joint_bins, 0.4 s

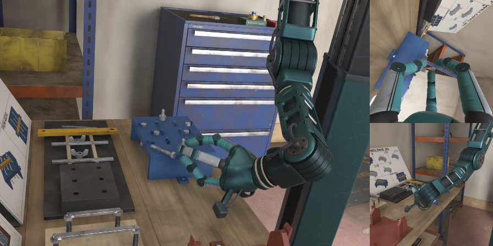R joints -95 23 51 -42 -99 121, 253 313 86, 92 -40 -3, 3 -1 100, 23, tips 0 -20 152, 17 10 153, -17 10 153. Torso joints 737. Base. Camera 213 987 442, 7 -91 -40, -98 -14 13

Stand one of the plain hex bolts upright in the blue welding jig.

128 135 104 129 141 139 39 128 128 128 128 128 128 128 128 128 128 128 128 128
